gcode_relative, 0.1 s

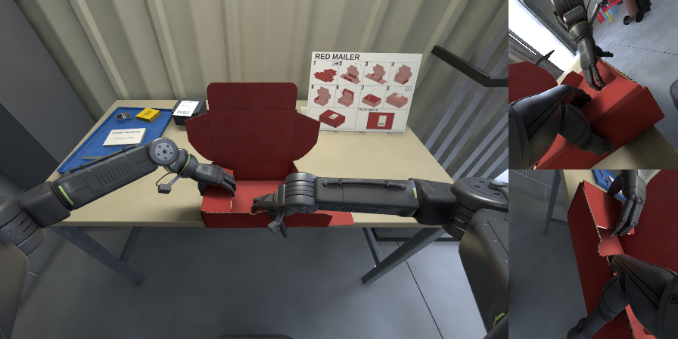R 427 -41 798, -14 -11 -98, 73 66 -18, 81, tips 13 -21 97, 19 99 98, 2 103 98, -10 101 95, -24 98 78. L 502 107 830, 2 -13 -99, -3 99 -14, 68, tips 13 0 104, 18 -82 105, 3 -79 105, -11 -83 102, -23 -77 91. Base. Head 0 47. Camera 134 2 1335, 68 0 -73, 0 -100 0

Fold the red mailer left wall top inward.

T1 M100 (thumb) -0.2 -1.1 -0.6
T1 M100 (middle) 0.6 -1.1 0.2
T2 G91 G1 X0.0 Y0.0 Z0.0 A0.0 B0.0 C0.0 S52.8
T2 M100 (thumb) 0.5 -1.3 0.0
